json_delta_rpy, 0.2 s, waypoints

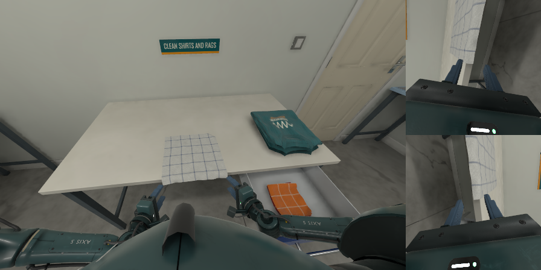R 384 -165 812, 87 28 -41, 41 8 91, 49. L 380 135 812, 88 -27 -40, -41 0 -91, 48. Base. Head -7 43. Camera 112 -10 1380, 73 -9 -68, -12 -99 0

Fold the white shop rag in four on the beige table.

{"right": {"position": {"x": 2.4, "y": 0.9, "z": -5.6}, "rotation": {"roll": 4.2, "pitch": -3.2, "yaw": -1.9}}, "left": {"position": {"x": 2.3, "y": 1.1, "z": -5.0}, "rotation": {"roll": -0.4, "pitch": -3.5, "yaw": -0.4}}, "base": {"forward": -0.2, "left": 0.1, "turn_left": 0.0}}
